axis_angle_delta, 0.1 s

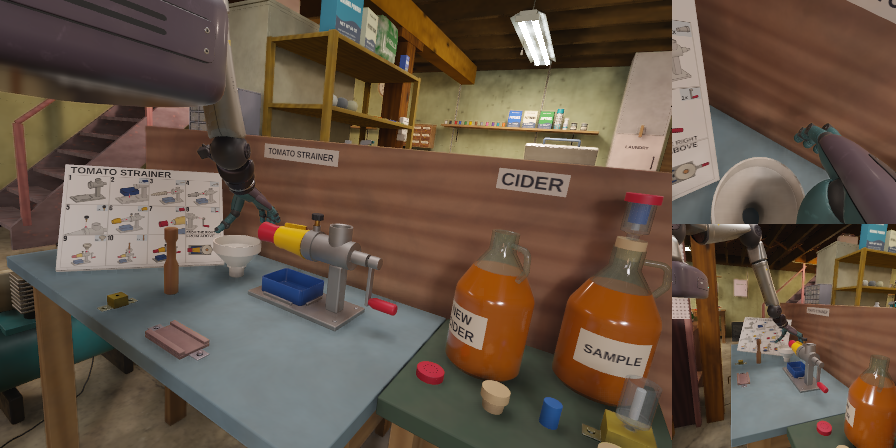R 571 340 886, -2 26 -96, 100 7 0, 96, tips 15 -33 108, 21 126 110, 4 128 109, -13 129 106, -30 123 85. Camera -37 -335 1110, 82 53 -21, 56 -82 9

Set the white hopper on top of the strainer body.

position: 0.0 0.8 -3.0; thumb: 0.0 0.4 0.3; index: 0.0 -0.3 0.1; middle: 0.0 -0.1 0.0; ring: 0.0 -0.2 0.2; little: 0.0 -0.1 0.1
